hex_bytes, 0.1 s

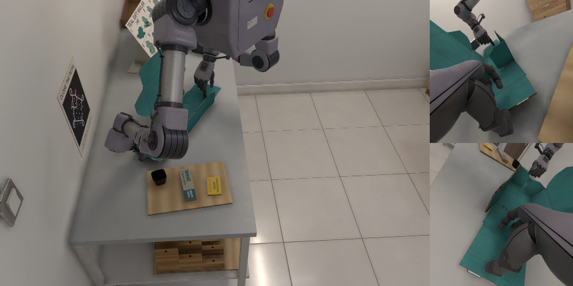R -52 1094 1397, 0 100 0, -44 0 -90, 47, tips 15 2 124, 24 86 125, 5 43 73, -11 40 64, -27 38 58. L -271 1073 986, 6 99 13, -43 14 -89, 27, tips 15 -16 109, 23 -72 109, 5 -44 75, -11 -40 67, -27 -38 60. Base. Camera 1110, -1 72 69, 100 2 0

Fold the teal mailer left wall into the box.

80080080080080080087F8008008008008008008008008008008008008008008008047997B6800800800E0E800800800800800800800800800800800800800800800800800800
